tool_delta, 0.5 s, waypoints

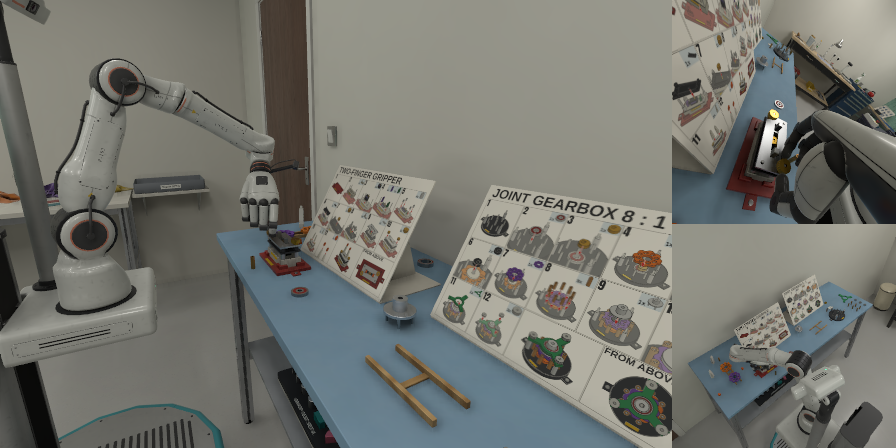R -202 317 1030, -2 100 -4, 19 -4 -98, 15, tips 22 39 155, 28 89 157, 9 63 99, -14 58 88, -31 58 79. Base. Camera 387, 0 26 96, 100 1 0

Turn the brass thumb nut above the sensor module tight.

R500500500500500500485t491513498i509487497m500500500r500500500l501500500 B500500500
